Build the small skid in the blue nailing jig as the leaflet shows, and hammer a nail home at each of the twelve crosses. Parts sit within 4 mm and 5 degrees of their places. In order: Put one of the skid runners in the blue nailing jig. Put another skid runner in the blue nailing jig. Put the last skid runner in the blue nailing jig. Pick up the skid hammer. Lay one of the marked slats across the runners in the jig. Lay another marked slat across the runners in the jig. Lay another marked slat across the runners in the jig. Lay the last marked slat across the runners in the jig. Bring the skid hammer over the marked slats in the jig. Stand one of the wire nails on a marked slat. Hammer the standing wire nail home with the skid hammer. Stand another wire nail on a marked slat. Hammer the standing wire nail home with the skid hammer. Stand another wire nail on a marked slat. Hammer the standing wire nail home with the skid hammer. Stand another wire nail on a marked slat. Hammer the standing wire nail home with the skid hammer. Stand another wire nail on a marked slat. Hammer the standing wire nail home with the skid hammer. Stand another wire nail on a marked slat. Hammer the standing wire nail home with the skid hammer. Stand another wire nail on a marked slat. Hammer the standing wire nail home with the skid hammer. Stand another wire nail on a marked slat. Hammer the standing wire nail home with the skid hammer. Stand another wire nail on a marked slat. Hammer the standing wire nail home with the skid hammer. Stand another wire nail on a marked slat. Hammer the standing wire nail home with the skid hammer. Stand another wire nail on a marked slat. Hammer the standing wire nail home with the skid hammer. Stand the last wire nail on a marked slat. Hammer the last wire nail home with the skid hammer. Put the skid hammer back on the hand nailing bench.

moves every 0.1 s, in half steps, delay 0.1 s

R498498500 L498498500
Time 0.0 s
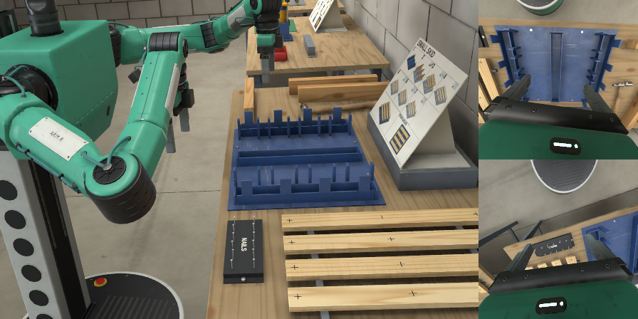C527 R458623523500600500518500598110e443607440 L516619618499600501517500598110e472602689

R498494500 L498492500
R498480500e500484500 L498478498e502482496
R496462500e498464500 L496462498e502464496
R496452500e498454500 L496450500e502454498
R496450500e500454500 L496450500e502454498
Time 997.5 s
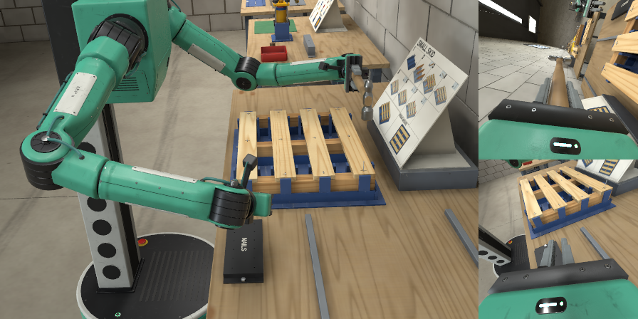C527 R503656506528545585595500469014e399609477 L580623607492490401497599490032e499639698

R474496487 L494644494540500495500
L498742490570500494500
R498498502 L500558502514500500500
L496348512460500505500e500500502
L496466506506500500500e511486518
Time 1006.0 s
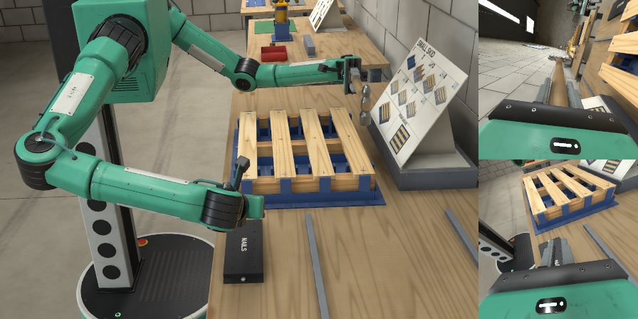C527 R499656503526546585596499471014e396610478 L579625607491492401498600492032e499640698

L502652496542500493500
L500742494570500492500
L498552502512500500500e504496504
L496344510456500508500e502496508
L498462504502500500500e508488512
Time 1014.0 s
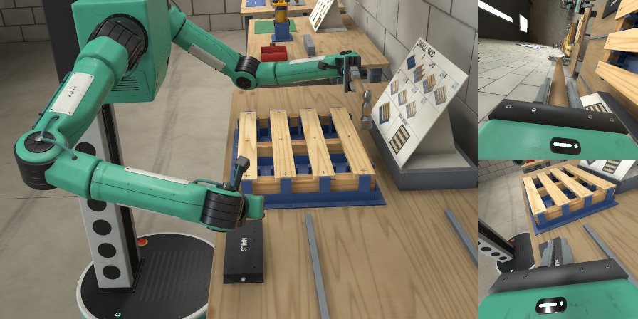C527 R499656503526546585596499471014e396609478 L579625607492498400500600498032e499639700

L500742486570500494500e508490490
L498552500512500500500e502498498
L494348512458500505500e498504504
L498466506504500500500e508490510
L498658496558500494500e514482496
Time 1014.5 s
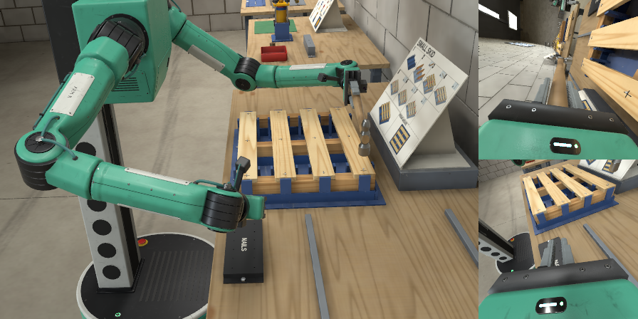C527 R500656503526546585596500471014e396610478 L579634605492505400501600505034e499640699

L498554504516500499500e502498500
L498344512454500504500e496504500
L498468506498498500500e504496506
L498652494552500494500e512484492
L496554504514500502500e502498496
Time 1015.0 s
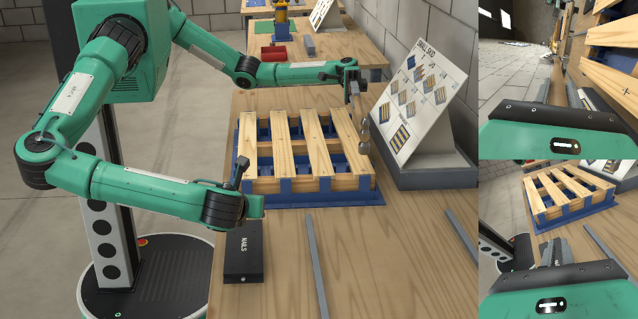C527 R499656503526546585596499471014e396609478 L579646605492519402502598519033e500639700

L496318514446500506500e496506496
L497314520448500504500e500502498
L494410512
L496492506
L500494502496500500500
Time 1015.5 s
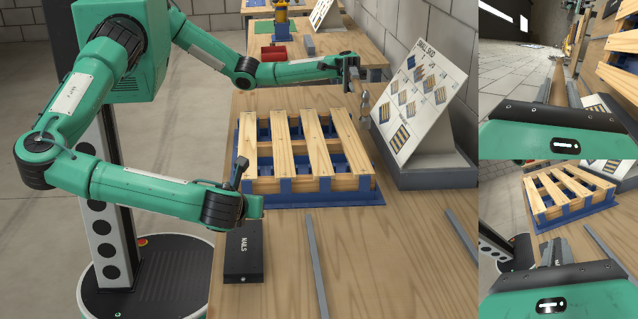C527 R499656504526546585596499471014e396610478 L579625607492498400500600498032e499640700

hold
L500494502
L502518502500500500500
L502648490542500497500
L500742486572500494500e508490490
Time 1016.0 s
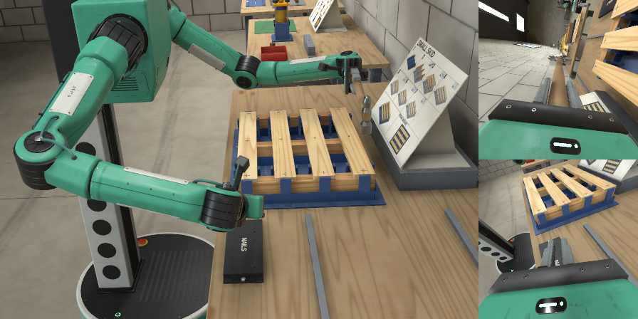C527 R499656504526546585596499471014e396609478 L580630606492504400501600504032e500638700

L498554502514500500500e502498498
L497348516456500506500e494504506
L498464508500500500500e504492510
L498654494556500492500e512484496
L496552504516498499500e500500502
